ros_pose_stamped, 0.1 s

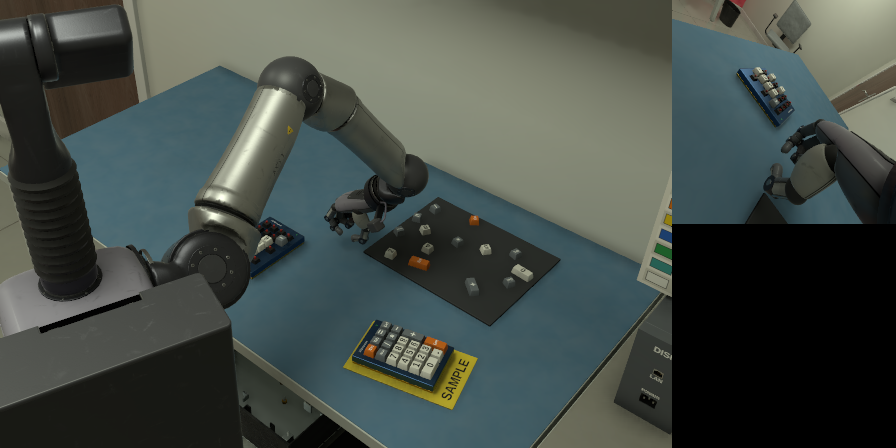R 306 -503 847, 4 3 -100, 89 45 4, 9, tips 14 24 91, 15 55 92, 6 37 62, -8 34 55. Base. Camera -682 65 1787, 68 -38 -62, -48 -88 1
pose: {position: {x: 0.3061, y: -0.5034, z: 0.8465}, orientation: {x: 0.524, y: 0.851, z: 0.020, w: 0.008}}
gripper: {position: 0.0093}
thumb: {thumb_x: 0.0144, thumb_y: 0.0238, thumb_z: 0.0908}
index: {index_x: 0.0150, index_y: 0.0547, index_z: 0.0921}
middle: {middle_x: 0.0055, middle_y: 0.0368, middle_z: 0.0621}
ring: {ring_x: -0.0081, ring_y: 0.0335, ring_z: 0.0551}
base: {forward: 0.0000, left: 0.0000, turn_left: 0.000}

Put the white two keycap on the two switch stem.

pose: {position: {x: 0.2788, y: -0.5607, z: 0.8365}, orientation: {x: 0.510, y: 0.860, z: 0.003, w: 0.000}}
thumb: {thumb_x: 0.0146, thumb_y: 0.0237, thumb_z: 0.0904}
index: {index_x: 0.0150, index_y: 0.0548, index_z: 0.0920}
middle: {middle_x: 0.0055, middle_y: 0.0370, middle_z: 0.0614}
ring: {ring_x: -0.0081, ring_y: 0.0335, ring_z: 0.0552}
